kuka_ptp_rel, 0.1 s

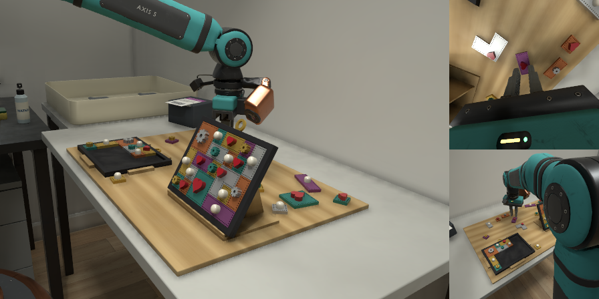R joints 30 8 103 0 68 29, 634 -325 60, 0 0 -100, 86 51 0, 18. Camera -31 -959 354, 68 66 -32, 70 -71 3

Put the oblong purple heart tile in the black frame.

PTP_REL {A1 0.00, A2 0.12, A3 0.11, A4 0.02, A5 -0.17, A6 0.02}
